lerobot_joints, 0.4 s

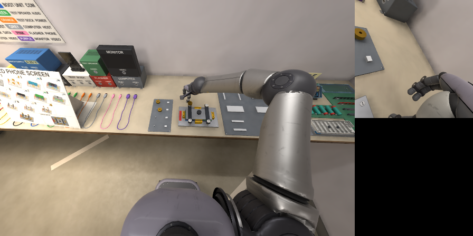R joints 114 19 39 86 84 24 -124, 601 -34 66, 0 0 -100, 94 35 0, 41, tips 23 12 104, 20 66 105, 6 66 105, -8 34 55. Torso joints 764. Base. Head 2 58. Camera 120 4 598, 53 2 -85, 4 -100 0
{"j1.pos": 114.5, "j2.pos": 19.5, "j3.pos": 38.7, "j4.pos": 86.1, "j5.pos": 84.5, "j6.pos": 23.5, "j7.pos": -124.3, "grip.pos": 51, "thumb_x.pos": 22.9, "thumb_y.pos": 12.3, "thumb_z.pos": 104.1, "index_x.pos": 20.1, "index_y.pos": 66.4, "index_z.pos": 105.4, "middle_x.pos": 5.6, "middle_y.pos": 66.3, "middle_z.pos": 105.4, "ring_x.pos": -8.2, "ring_y.pos": 33.9, "ring_z.pos": 55.3, "t1.pos": 763.9, "forward.pos": 0.0, "left.pos": 0.0, "turn_left.pos": 0.0, "pan.pos": 2.4, "tilt.pos": 57.9}

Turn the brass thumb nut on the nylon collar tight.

{"j1.pos": 117.6, "j2.pos": 22.8, "j3.pos": 36.6, "j4.pos": 93.2, "j5.pos": 76.8, "j6.pos": 23.1, "j7.pos": -117.2, "grip.pos": 49, "thumb_x.pos": 7.9, "thumb_y.pos": 13.8, "thumb_z.pos": 104.3, "index_x.pos": 20.0, "index_y.pos": 65.9, "index_z.pos": 105.4, "middle_x.pos": 5.6, "middle_y.pos": 66.4, "middle_z.pos": 105.5, "ring_x.pos": -8.1, "ring_y.pos": 33.9, "ring_z.pos": 55.4, "t1.pos": 763.8, "forward.pos": 0.1, "left.pos": 0.0, "turn_left.pos": 0.0, "pan.pos": 2.5, "tilt.pos": 57.9}
